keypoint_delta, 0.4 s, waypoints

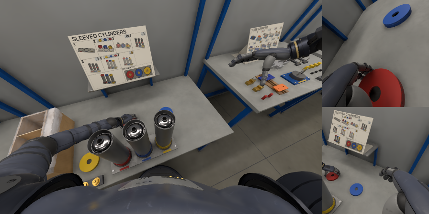R 361 299 381, -43 86 -26, -50 0 86, 96, tips 15 -28 114, 21 121 114, 4 122 116, -12 122 112, -29 118 91. L -241 793 386, 1 100 2, -50 3 -86, 96, tips 16 18 120, 21 -112 121, 4 -112 123, -12 -108 121, -28 -104 102. Base. Head 0 55. Camera 1506, 0 82 57, 100 0 0

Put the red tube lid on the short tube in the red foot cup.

R500500500t500499500i500500500m499500500r500500500l500500500 L500495500501500501501499501t498492501i499509503m500507501r500504501l500500500 B500500500 E503499
